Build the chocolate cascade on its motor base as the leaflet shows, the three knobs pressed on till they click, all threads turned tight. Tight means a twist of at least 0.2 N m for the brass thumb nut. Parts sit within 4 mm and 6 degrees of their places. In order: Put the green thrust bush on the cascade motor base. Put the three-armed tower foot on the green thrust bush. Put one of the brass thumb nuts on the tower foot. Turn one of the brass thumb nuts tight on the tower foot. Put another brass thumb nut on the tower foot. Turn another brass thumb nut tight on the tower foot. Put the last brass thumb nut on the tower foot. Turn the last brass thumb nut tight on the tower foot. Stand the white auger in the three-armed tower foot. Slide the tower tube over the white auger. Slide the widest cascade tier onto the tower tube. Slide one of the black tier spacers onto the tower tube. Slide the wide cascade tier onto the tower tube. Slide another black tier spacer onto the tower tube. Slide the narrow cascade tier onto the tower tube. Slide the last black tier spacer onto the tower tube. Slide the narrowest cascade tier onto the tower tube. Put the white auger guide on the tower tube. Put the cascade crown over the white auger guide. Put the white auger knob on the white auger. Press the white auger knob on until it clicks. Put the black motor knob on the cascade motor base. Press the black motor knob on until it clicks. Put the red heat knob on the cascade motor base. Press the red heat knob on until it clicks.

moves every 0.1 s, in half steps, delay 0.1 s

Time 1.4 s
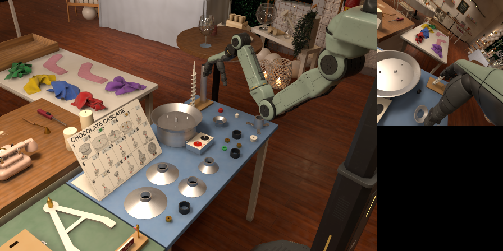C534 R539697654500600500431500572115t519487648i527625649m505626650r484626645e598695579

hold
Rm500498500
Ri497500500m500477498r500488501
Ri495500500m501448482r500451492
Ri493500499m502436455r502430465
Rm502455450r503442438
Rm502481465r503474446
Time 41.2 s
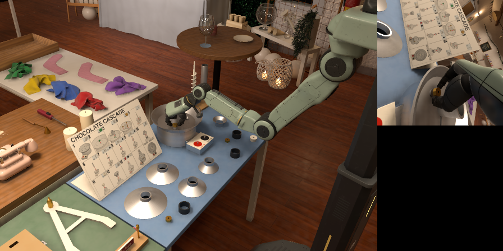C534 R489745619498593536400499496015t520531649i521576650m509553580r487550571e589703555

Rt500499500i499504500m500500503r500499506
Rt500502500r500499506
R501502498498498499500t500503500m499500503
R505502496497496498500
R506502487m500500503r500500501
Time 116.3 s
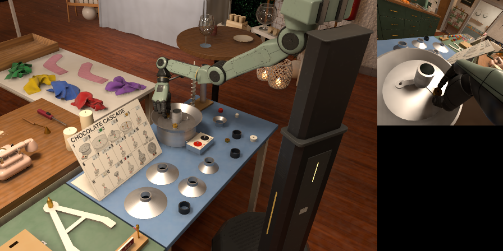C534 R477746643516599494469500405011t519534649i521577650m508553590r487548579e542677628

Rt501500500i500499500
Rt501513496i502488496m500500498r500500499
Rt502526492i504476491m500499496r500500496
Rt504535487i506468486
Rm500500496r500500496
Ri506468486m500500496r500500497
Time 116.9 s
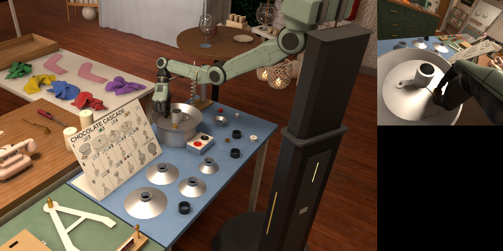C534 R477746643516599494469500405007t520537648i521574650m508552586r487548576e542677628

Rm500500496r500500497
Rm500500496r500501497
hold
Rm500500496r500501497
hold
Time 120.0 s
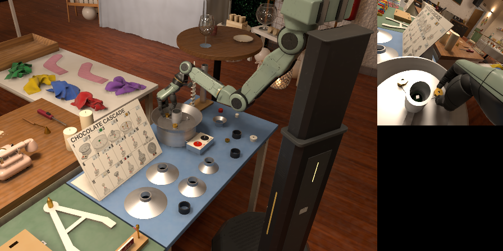C534 R478746643505598483403501476007t512537647i522573650m508554576r487552568e569704613

R499500504502502501500
Rt521535486i506471488
hold
hold
R500500500t511519495i502485495
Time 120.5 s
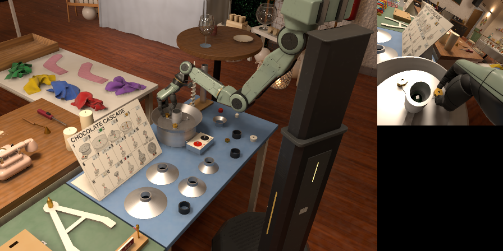C534 R478746643505598483403500476008t513537648i521573650m508554576r487552568e569704613

Rt499500500i500499500
R500500500t500499500i500501500
R500498500
R500490500t502500500
R501480498t502499500i500500499
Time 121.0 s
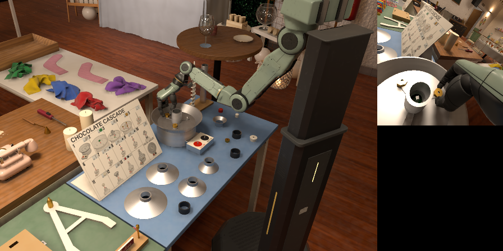C534 R477745643504599483403500477011t512534648i521576650m508554576r487552568e570704612

R501472498t501496499i499504499m500500501r500500501
R503472499t504493500i499509500m500500502r500498505
R502474504500502500500t505491501i499511501m500499508r500497508
R503478507500504500500t504490501i499511500m500500507r500497508
R502486504t503492501i500509500m500500507r500499506
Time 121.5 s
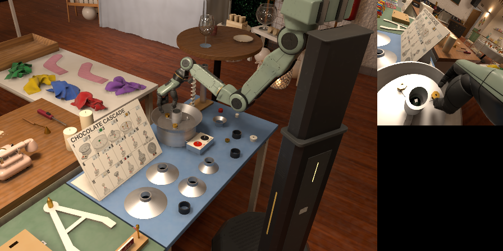C534 R478739643504599484403500478021t516528648i520584650m508553579r487550573e569704613

Ri500505500m500500507r500500504
hold
hold
R500498500
R500490500e501492498
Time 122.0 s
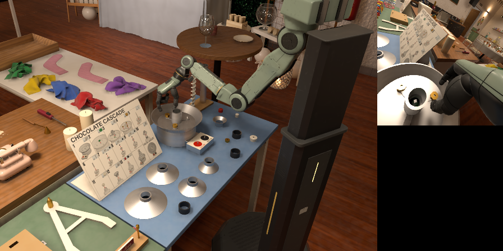C534 R478737644504599484402500479033t519520649i520592650m508553589r487549579e569704613

R500476500e501478498
R500462500e501464498
R500452500e500458500
R500450500e500458500
R500456500e500460500
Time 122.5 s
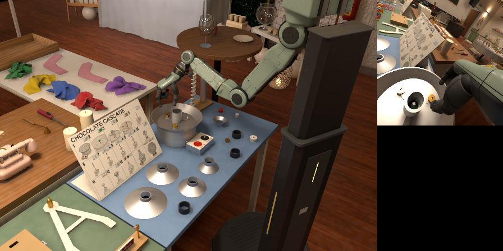C534 R478728644503599484402500479033t519520649i520592650m508553589r487549579e569695613

R500460500e500460500
R500460500e501460498
R500460500e501460498
R500460500e501460498
R500464500e501462498
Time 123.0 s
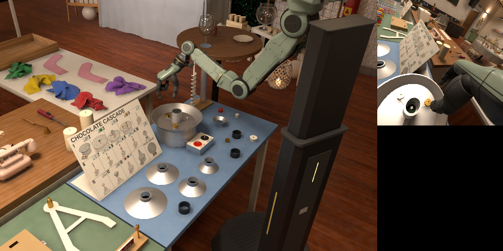C534 R478716644504599484402500479033t519520649i520592650m508553589r487549579e569684613

R500476500e503464495
hold
hold
hold
hold
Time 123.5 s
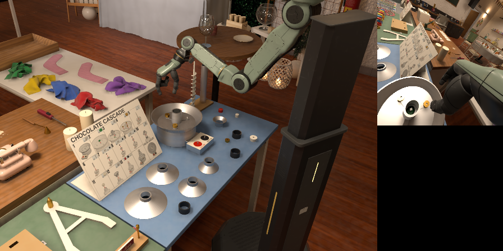C534 R478712644504599484402500479033t519520649i520592650m508553589r487549579e569679613

hold
B499500500
B491500500
R500498500 B477500500
B464500500
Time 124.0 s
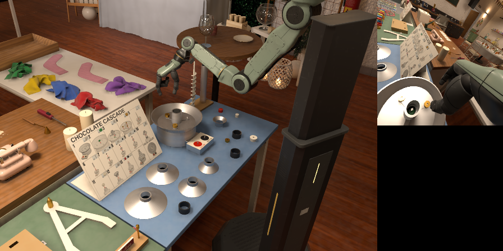C534 R479713641504598483402500479033t519520649i520592650m508553589r487549579e571679609

B456500500
B453500500
R501498498502502501500 B455500500
B463500500
B476500500
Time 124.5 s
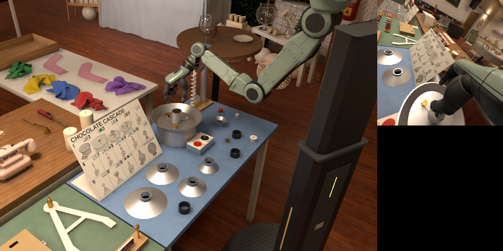C534 R491712618503599484402500479033t519520649i520592650m508553589r487549579e582679588

hold
hold
hold
hold
hold
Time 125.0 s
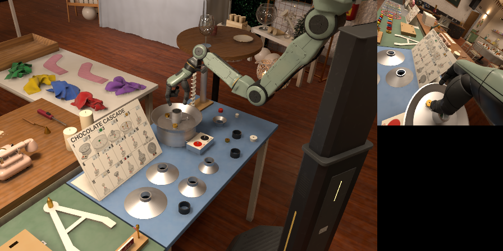C534 R492712618503599484402500479033t519520649i520592650m508553589r487549579e584679586

R505498496
R519506501500502500500
R534518506502506501500
R558528508503510499500
R578532507503512499500
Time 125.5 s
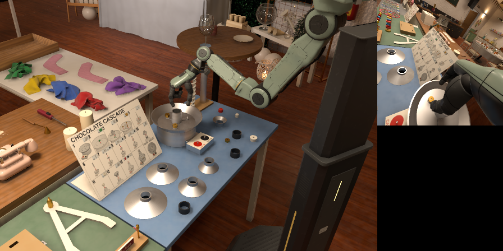C534 R497715618502599485402500482033t519520649i520592650m508553589r487549579e587681584

R588538506504514501500
R590542506504514501500
R592544507506512499500
R591548509506510499500
R589550508506510499500
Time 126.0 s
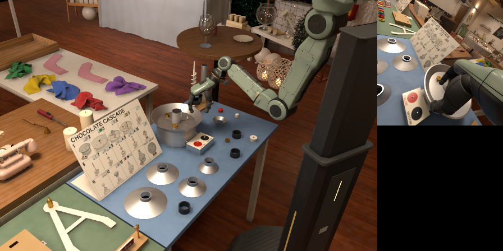C534 R524727620500599489400499496033t519520649i520592650m508553589r487549579e609690570

R588550506507512500500
R588552506508512498500
R585556507507510497500
R580560506507508497500
R576566506507508497500
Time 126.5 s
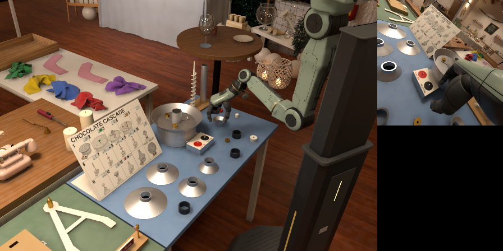C534 R545740622499600495400499505033t519520649i520592650m508553589r487549579e621692557

R564568505507508497500
R549566502507506497500
R528554502506504499500
R510540500
R502522501
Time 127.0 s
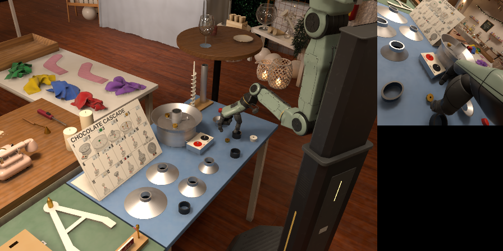C534 R559757623499600500401499511033t519520649i520592650m508553589r487549579e625692548

R500506500501500498500
hold
hold
R499516502500496500500t500504500i500498500
R499532504500490500500t500507500i500495500
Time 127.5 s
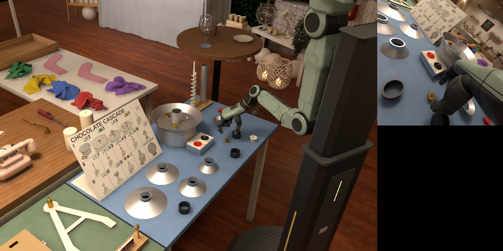C534 R559760623500600500400500510032t519521649i520592650m508553589r487549579e625692548

R499540504500490500500i500495500
R499542502500492500500t500505500i500495500
R500538500t500505500i500495500
R500530500i500495500
R501516498t500505500i500495500
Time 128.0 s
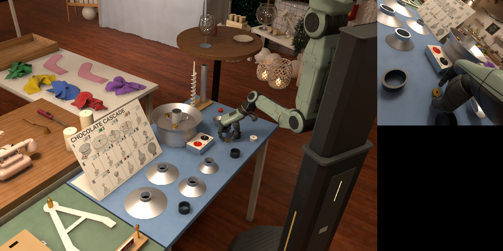C534 R559769624500600500400500504021t519529649i520584650m508553589r487549579e624692552

R500504500t500505500i500495500
Rt500505500i501495500
Rt500505500i501495500
Rt500505500i501495500
Rt500501500i500495500
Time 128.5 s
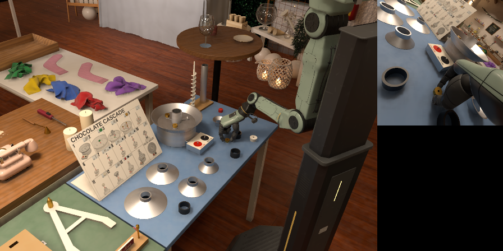C534 R559771624500600500400500504010t520536649i521577651m508553589r487549579e623692552

Rt500504499i500496499
Rt501508498i501493498m500500497r500500497
Rt501512497i501491497m500500496
Rr500500496
Rt501512497i502489497m500500496r500500497
Rm500500496r500500497
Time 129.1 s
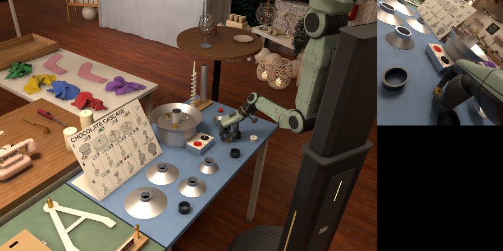C534 R559771624500600500400500504008t520537649i521576650m508553585r487549575e623692552

R500498500m500500496r500500497
R497488501i501489497m500500496r500500497
R494474501500504500500m500500496r500501497
R486460507500512500500r500501497
R474450514500520500500m500501497r500501497
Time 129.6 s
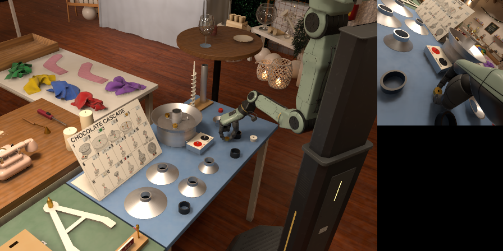C534 R558767624500600500400500506008t519537649i521576650m508553579r487549571e624692551

R460438519500528500500
R454430522500534500500m500501498r500501498
R452428521500536500500
R452430521502536501500
R450434519502536501500
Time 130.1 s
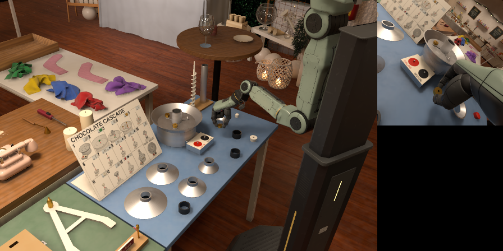C534 R547749629501600500406500535009t519537649i521576650m508554576r487551567e624692552

R450440519500536500500
R449448521500536500500
R448456520502536501500
R447466517502536501500
R449476514500536500500
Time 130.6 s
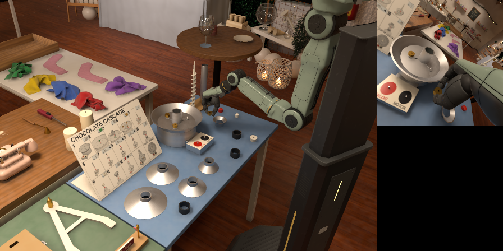C534 R533735635500600501424500565009t519537649i521576650m508554576r487551567e619692558

R448488513500536500500
R445496513500536500500
R443504512500534500500
R443510512502534501500
R444514511502536501500
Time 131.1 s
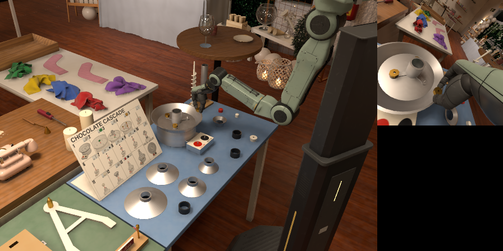C534 R516734639501600500453500588009t519537649i521576650m508554576r487551567e604690567

R447518507502534501500
R454518507502528501500
R464518507500522500500
R481520504500514500500
R494524501
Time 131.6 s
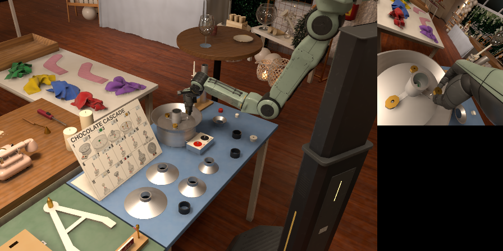C534 R505738641501600500475500597009t519537649i521576650m508554576r487551567e593686571

R501516498
hold
hold
hold
hold
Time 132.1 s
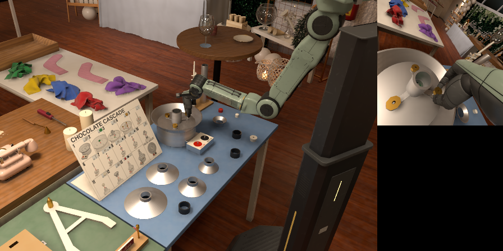C534 R505741641501600501476499597009t519537649i521576650m508554576r487551567e592686571

R499504502
R499508502
R502510501
R502510501
R500510500
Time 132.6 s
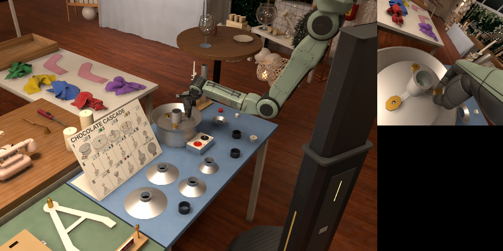C534 R505743641501600501476499597009t519537649i521576650m508554576r487551567e592686571

R500508500
R500510500
R500508500
hold
hold
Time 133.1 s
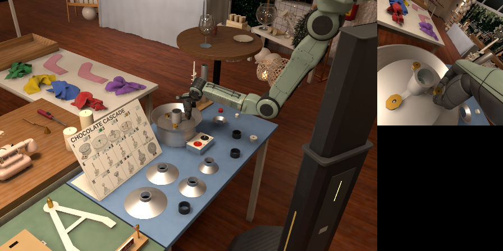C534 R505745641501600501476499597009t519537649i521575650m508554576r487551567e592686571

R500502500500508500500
R500500500500520500500
R500500500500528500500
R500500500500530500500
R500500500500530500500
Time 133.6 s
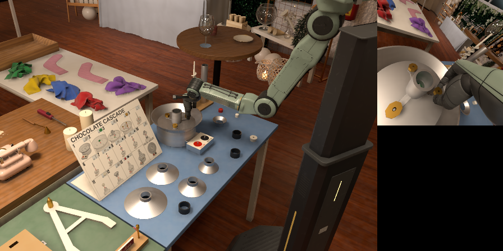C534 R505745641500600501491499600009t519537649i521575650m508554576r487551567e589685572

R500500500498530499500
R500500500499524497500
R500500500501512498500
hold
hold
